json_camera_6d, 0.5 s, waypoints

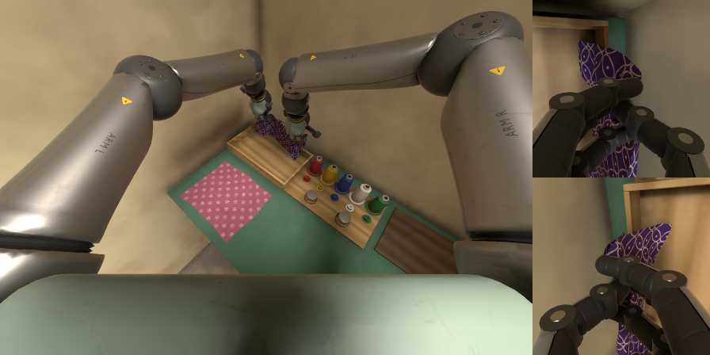R 134 -175 719, 22 19 96, -63 78 0, 0, tips 0 -1 143, 23 -11 142, 0 12 150, -23 -10 141. L -5 -282 792, 16 11 98, 66 -75 -2, 0, tips 0 2 143, 23 8 142, 0 -12 150, -23 8 142. Base. Head 0 56. Camera 1456, 0 -56 -83
{"right": {"position": [0.134, -0.175, 0.719], "rotation": [0.745, 0.601, -0.291, -0.629, 0.777, -0.005], "gripper": 0.000, "thumb": [0.000, -0.001, 0.143], "index": [0.023, -0.011, 0.142], "middle": [0.000, 0.012, 0.150], "ring": [-0.023, -0.010, 0.141]}, "left": {"position": [-0.005, -0.282, 0.792], "rotation": [-0.733, -0.652, 0.193, 0.661, -0.750, -0.021], "gripper": 0.000, "thumb": [0.000, 0.002, 0.143], "index": [0.023, 0.008, 0.142], "middle": [0.000, -0.012, 0.150], "ring": [-0.023, 0.008, 0.142]}, "base": [0.000, 0.000, 0.000], "head": [0.001, 0.977]}

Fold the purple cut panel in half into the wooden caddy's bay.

{"right": {"position": [0.126, -0.161, 0.722], "rotation": [0.743, 0.600, -0.296, -0.637, 0.770, -0.037], "gripper": 0.000, "thumb": [0.000, 0.014, 0.133], "index": [0.023, -0.011, 0.142], "middle": [0.000, -0.009, 0.141], "ring": [-0.023, -0.011, 0.141]}, "left": {"position": [-0.015, -0.268, 0.794], "rotation": [-0.733, -0.651, 0.195, 0.666, -0.746, 0.014], "gripper": 0.000, "thumb": [0.000, -0.015, 0.133], "index": [0.023, 0.008, 0.142], "middle": [0.000, 0.009, 0.141], "ring": [-0.023, 0.011, 0.141]}, "base": [0.000, 0.000, 0.000], "head": [0.001, 0.977]}
